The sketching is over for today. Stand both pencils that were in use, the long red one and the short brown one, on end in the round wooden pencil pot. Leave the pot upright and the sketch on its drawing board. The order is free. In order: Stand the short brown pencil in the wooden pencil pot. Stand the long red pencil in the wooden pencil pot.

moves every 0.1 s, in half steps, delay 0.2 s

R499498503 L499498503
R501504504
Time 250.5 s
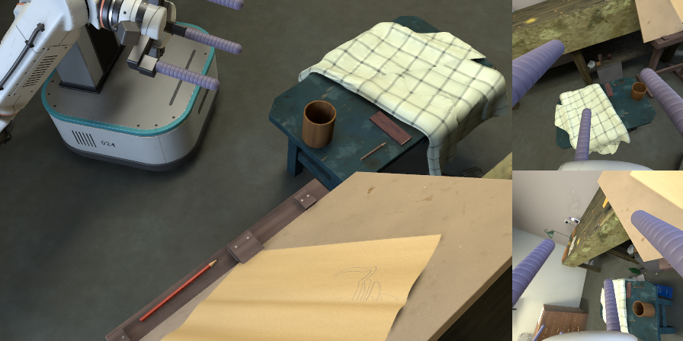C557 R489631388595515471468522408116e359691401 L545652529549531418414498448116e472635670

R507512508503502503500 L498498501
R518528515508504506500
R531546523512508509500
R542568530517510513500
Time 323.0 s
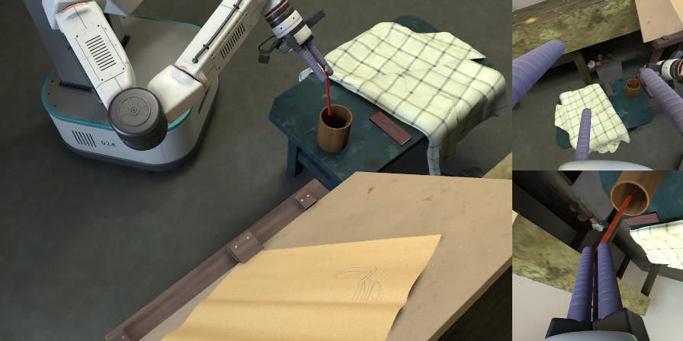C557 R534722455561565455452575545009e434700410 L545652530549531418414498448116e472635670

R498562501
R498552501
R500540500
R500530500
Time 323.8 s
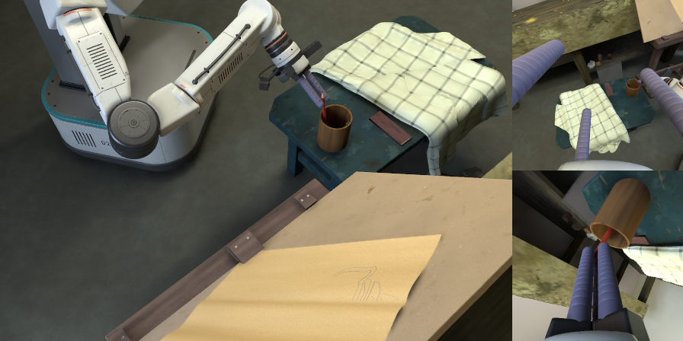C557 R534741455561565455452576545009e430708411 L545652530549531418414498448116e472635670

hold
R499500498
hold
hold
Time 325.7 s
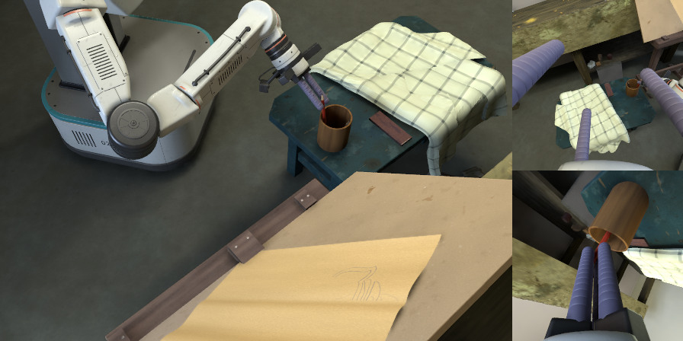C557 R534743455561565455452576545016e430709412 L545652530549531418414498448116e472635670

R497494503
R492486507e503502503
R481472513e504494501
R473456520e509482497
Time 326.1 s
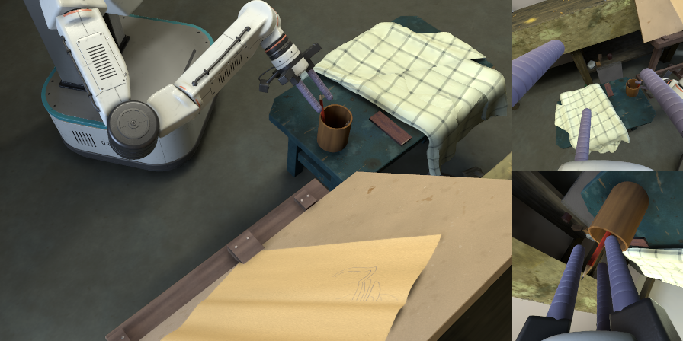C557 R534742456561565455452576545035e430709412 L545652530549531418414498448116e472635670

R468442524e515472495
R464434525500500500535e520464495
R468432524e519462493
R473434520e523462498
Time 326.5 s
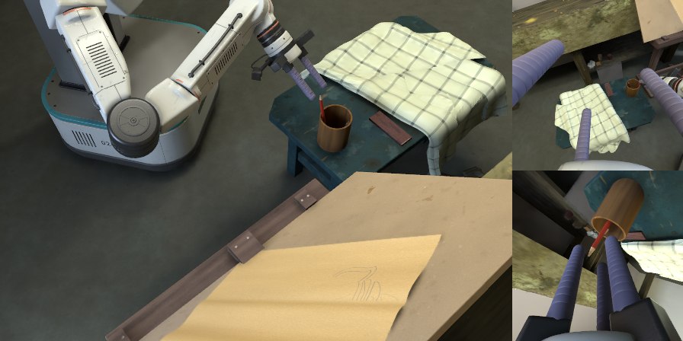C557 R529734460561565455452576545035e431705411 L545652530549531418414498448116e472635670

R480448515
R486466509
R493482505
R496492501
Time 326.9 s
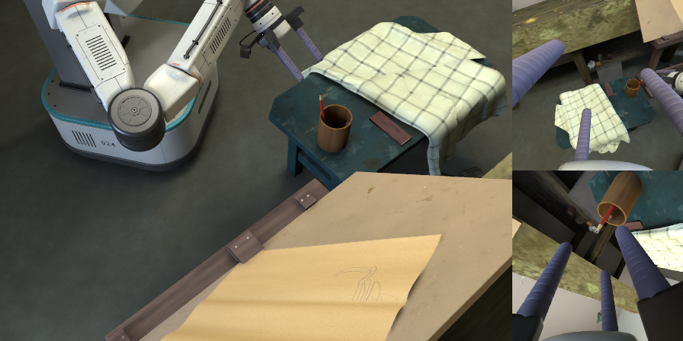C557 R523720464561565455452576545070e435696409 L545652530549531418414498448116e472635670

hold
hold
hold
hold
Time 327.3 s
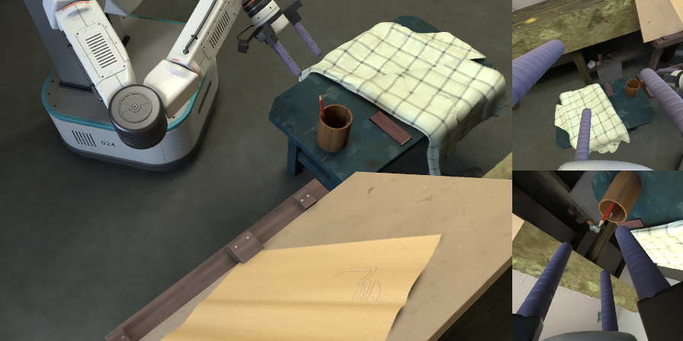C557 R522718464561565455452576545070e436696409 L545652530549531418414498448116e472635670

hold
hold
hold
hold
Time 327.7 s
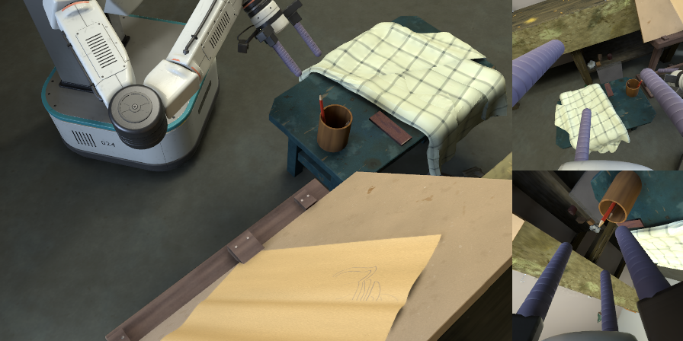C557 R522718464561565455452576545070e436696409 L545652530549531418414498448116e472634670

hold
hold
hold
hold
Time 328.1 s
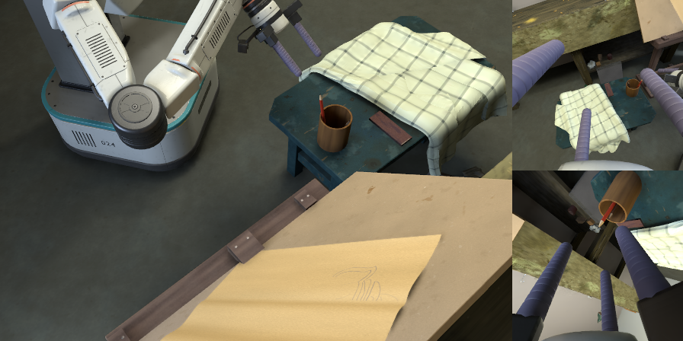C557 R522718464561565455452576545070e436696409 L545652530549531418414498448116e472634670

done
